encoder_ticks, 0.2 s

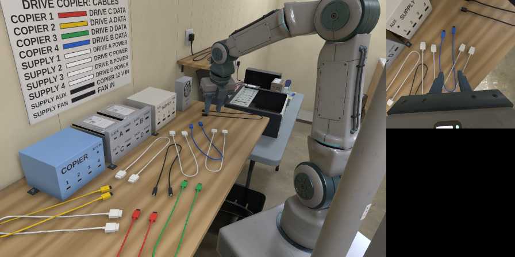R joints 11 5 20 115 -10 47 25, 504 45 151, 25 -5 -97, -17 -99 1, 33. Torso joints 580. Base. Camera -248 565 548, 76 -45 -47, -48 -88 6
2170,2106,2278,3351,1939,2587,2328,33,580,0,0,2048

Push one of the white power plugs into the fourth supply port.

2106,2178,2274,3345,1824,2499,2499,33,580,0,0,2048
